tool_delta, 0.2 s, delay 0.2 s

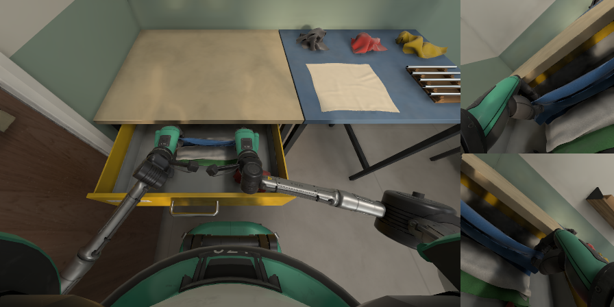R 35 490 313, -1 87 50, 0 -50 87, 1, tips 16 41 123, 21 55 125, 4 58 125, -13 51 122, -28 53 109. L -185 488 322, 1 87 50, 0 50 -87, 0, tips 15 -38 125, 21 -52 126, 4 -49 126, -13 -47 122, -28 -49 109. Base. Head 0 50. Camera 1201, 0 88 47, 100 0 0

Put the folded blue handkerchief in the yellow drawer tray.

R500483506510500500499t500502499i500498499m500501500r500500500 L500517505489500500501t501489497i500506498m500503498r500500500l500500500
